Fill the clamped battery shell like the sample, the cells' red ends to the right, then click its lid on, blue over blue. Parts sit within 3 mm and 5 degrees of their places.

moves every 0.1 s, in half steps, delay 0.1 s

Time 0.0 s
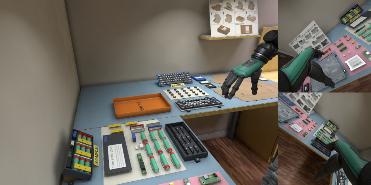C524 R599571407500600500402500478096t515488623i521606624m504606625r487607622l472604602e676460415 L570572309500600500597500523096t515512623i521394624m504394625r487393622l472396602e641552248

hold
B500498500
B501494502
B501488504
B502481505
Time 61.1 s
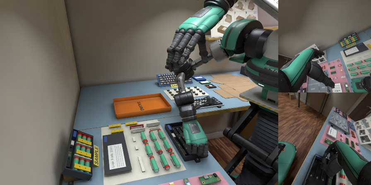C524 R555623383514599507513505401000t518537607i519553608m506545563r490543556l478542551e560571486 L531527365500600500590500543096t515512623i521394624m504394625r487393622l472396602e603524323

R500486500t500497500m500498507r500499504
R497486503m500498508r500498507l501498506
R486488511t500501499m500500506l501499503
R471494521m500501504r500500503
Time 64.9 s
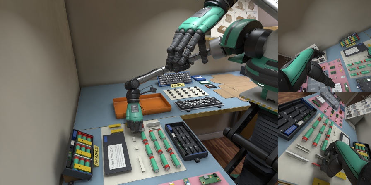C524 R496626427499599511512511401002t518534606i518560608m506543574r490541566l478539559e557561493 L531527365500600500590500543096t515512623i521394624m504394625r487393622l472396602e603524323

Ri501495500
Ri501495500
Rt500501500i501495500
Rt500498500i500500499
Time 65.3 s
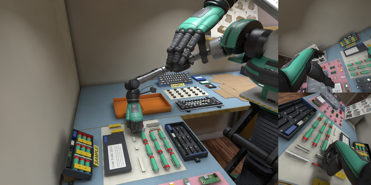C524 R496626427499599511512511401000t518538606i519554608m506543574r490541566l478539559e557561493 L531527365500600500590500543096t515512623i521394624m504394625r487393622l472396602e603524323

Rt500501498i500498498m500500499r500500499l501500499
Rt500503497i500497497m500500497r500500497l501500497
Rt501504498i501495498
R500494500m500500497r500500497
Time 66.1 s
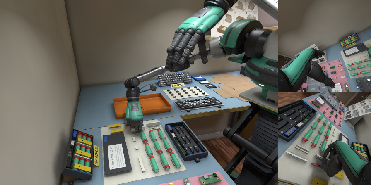C524 R496622427499599511512511401000t518537606i520552607m507544569r490541561l479540555e557560494 L531527365500600500590500543096t515512623i521394624m504394625r487393622l472396602e603524323

R565458490499500498500
R598480485497500495500m500500497r500501497l500500498
R616492480496500493500
R625498479496500493500m500501498l500501498
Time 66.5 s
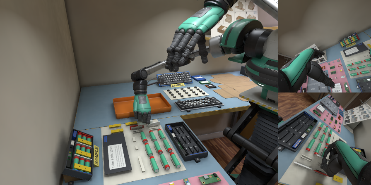C524 R511614425500600510512510401000t518537606i520552608m507544565r490541558l479541553e562556505 L531527365501600500590500543096t515512623i521394624m504394625r487393622l472396602e603524323

R627500479496500493500m500501498r499501499
R625504481496502493500
R618506481496502493500
R596512485495500494500r500501499
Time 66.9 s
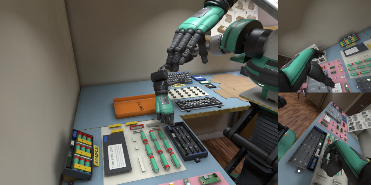C524 R536614420504600507511507401000t518537606i520552608m507545563r490542557l478542551e568553514 L531527365501600500590500543096t515512623i521394624m504394625r487393622l472396602e603524323

R564520490
R533524495499500498500
R513518498
R502510499
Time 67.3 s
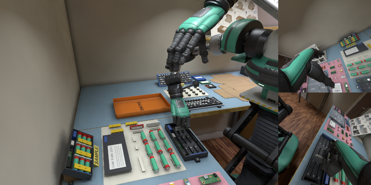C524 R548618418506600506512505401000t518537606i520552608m507545563r490543556l478542551e570554515 L531527365500600500590500543096t515512623i521394624m504394625r487393622l472396602e603524323

hold
hold
hold
hold
hold
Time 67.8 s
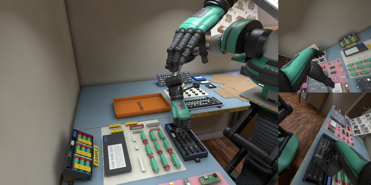C524 R548619418507600506512505401000t518537606i520552608m507545563r490543556l478542551e569554515 L531527365500600500590500543096t515512623i521394624m504394625r487393622l472396602e603524323

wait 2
R500500500502500501500
R498500499506500502500
R499502498510500503500
R499502498513498504500
R501504498513498504500
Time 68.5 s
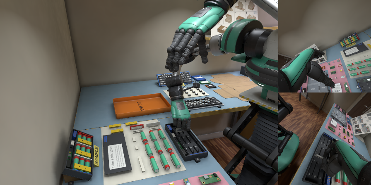C524 R548619418505599509511508401000t518537606i520552608m507545563r490543556l478542551e569555514 L531527365500600500590500543096t515512623i521394624m504394625r487393622l472396602e603524323

R500504500512500503500
R501506498508500502500
R502508501
R502510501e496496499
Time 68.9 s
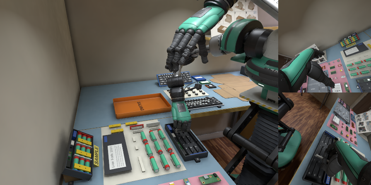C524 R547620418503598517512517402000t518537606i520552608m507545563r490543556l478542551e567556511 L531527365500600500590500543096t515512623i521394624m504394625r487393622l472396602e603524323

R502510501
R500510500
R502512501
R502512501
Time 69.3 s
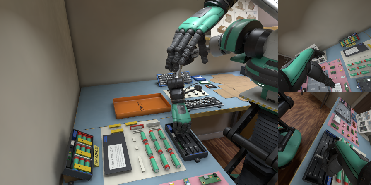C524 R548622418503598517512517402000t518537606i520552608m507545563r490543556l478542551e567556511 L531527365500600500590500543096t515512623i521394624m504394625r487393622l472396602e603524323

R500510500
R500500500
hold
hold
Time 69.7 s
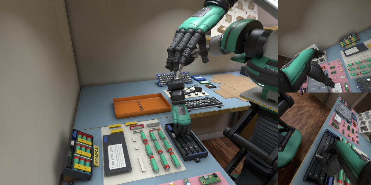C524 R548623418503598517512517402000t518537606i520551607m507545563r490543556l478542551e567557511 L531527365500600500590500543096t515512623i521394624m504394625r487393622l472396602e603524323

hold
hold
hold
R500496500
